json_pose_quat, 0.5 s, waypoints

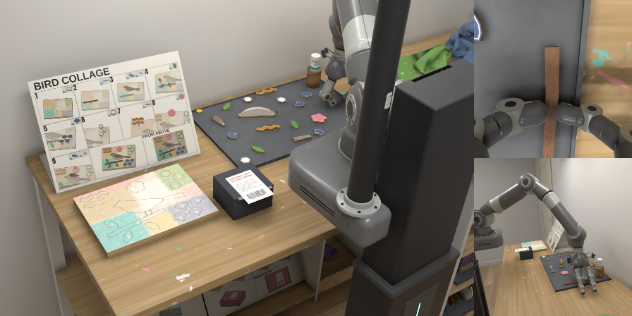R 544 -403 13, -1 -10 -100, -12 -99 10, 7, tips 0 -18 158, 30 116 164, 0 12 160, -30 110 169. Base. Camera -720 960 1136, 64 -48 -60, -58 -81 3
{"arm": {"position": [0.544, -0.403, 0.013], "rotation": [0.048, 0.997, -0.058, -0.001], "gripper": 0.007, "thumb": [0.000, -0.018, 0.158], "index": [0.030, 0.116, 0.164], "middle": [0.000, 0.012, 0.160], "ring": [-0.030, 0.110, 0.169]}, "base": [0.000, 0.000, 0.000]}

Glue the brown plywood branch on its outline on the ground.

{"arm": {"position": [0.543, -0.397, 0.059], "rotation": [0.048, 0.997, -0.062, -0.001], "gripper": 0.000, "thumb": [0.000, -0.016, 0.156], "index": [0.030, 0.101, 0.173], "middle": [0.000, 0.008, 0.158], "ring": [-0.030, 0.107, 0.171]}, "base": [0.001, 0.000, -0.001]}
